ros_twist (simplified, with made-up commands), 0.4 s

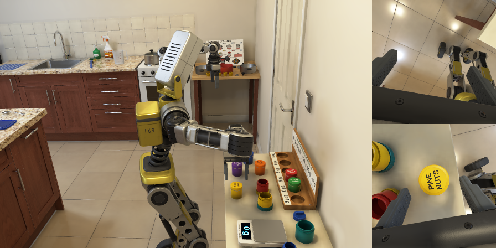R 294 -240 93, -7 -33 -94, -97 22 -1, 78. L 333 362 351, 0 0 -100, 0 -100 0, 110. Base. Camera -52 -1447 920, 10 91 -41, 99 -14 -6

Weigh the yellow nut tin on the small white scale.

right_twist: {linear: {x: 0.000, y: -0.001, z: -0.010}, angular: {x: 0.00, y: 0.00, z: 0.00}}
right_gripper: {position: 0.078}
left_twist: {linear: {x: 0.000, y: 0.000, z: 0.000}, angular: {x: 0.00, y: 0.00, z: 0.00}}
left_gripper: {position: 0.110}
cmd_vel: {linear: {x: 0.000, y: 0.000}, angular: {z: 0.000}}
